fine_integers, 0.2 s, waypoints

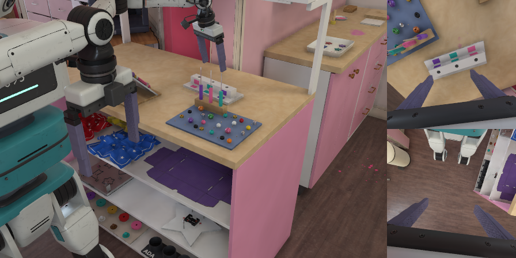R 371 37 235, 0 0 -100, 0 100 0, 128. L 173 789 134, 8 20 -98, -93 38 0, 104. Base. Camera 853 -380 665, -47 71 -52, 84 55 -1
37051,3652,23524,2,31410,22,12800,17292,78925,13409,-16482,24522,1765,10400,0,0,0

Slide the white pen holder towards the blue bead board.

37061,3672,23531,8,31418,-3,12800,16685,83077,9800,-17808,23288,2231,10400,15,0,-1
